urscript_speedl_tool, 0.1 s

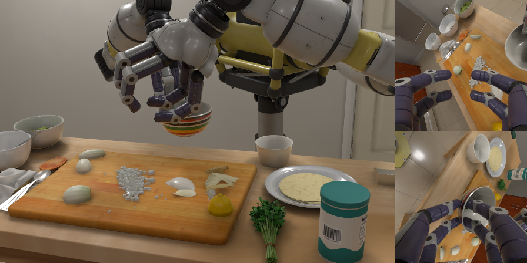R -75 413 1283, 19 84 -51, 29 -54 -79, 2, tips 30 -13 234, 29 15 234, -29 13 235, -29 -14 234. L -147 329 1030, -64 76 7, 68 53 50, 48, tips 29 37 210, 29 -37 211, -29 -37 211, -29 37 211. Camera 558, -2 36 93, 100 4 0

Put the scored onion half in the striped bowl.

speedl(in_tool([0.000, 0.000, 0.000, 0.00, 0.00, 0.00]), a=5) # right
rq_move(255) # right
set_thumb([0.000, 0.000, 0.000]) # right
set_index([0.000, 0.000, 0.000]) # right
set_middle([0.000, 0.000, 0.000]) # right
set_ring([0.000, 0.000, 0.000]) # right
speedl(in_tool([-0.020, -0.055, 0.208, -0.47, -0.35, -0.01]), a=5) # left
rq_move(194) # left
set_thumb([0.000, 0.000, 0.000]) # left
set_index([0.000, 0.000, 0.000]) # left
set_middle([0.000, 0.000, 0.000]) # left
set_ring([0.000, 0.000, 0.000]) # left
